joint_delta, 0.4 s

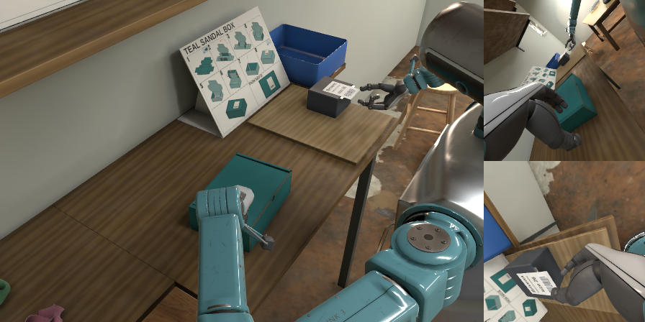R joints 92 96 -116 83 -19 34 -89, 459 -560 85, 90 43 0, 0 0 -100, 17, tips 15 24 124, 15 69 125, 6 44 74. L joints 87 77 -77 128 99 -48 -25, 408 209 172, 21 -8 -98, -33 93 -15, 56, tips 15 -11 124, 21 -83 125, 4 -82 125. Torso joints 340. Base. Camera 24 723 853, 45 -63 -62, -82 -58 -1

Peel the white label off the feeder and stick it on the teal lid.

R498481503492502492508499t500500500i500501500m500500500 L500500500500500500500501t500500500m501499500 B500500500
